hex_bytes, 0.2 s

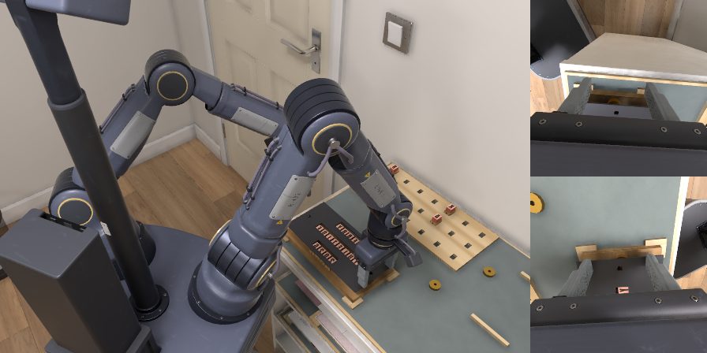R 203 911 641, 0 100 1, -82 0 -58, 73. L 30 910 880, 0 100 0, 81 0 59, 73. Base. Camera 984, -4 68 73, 100 5 0

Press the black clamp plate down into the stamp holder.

88A8048AA80080080055474D8068A9800800800561800800800
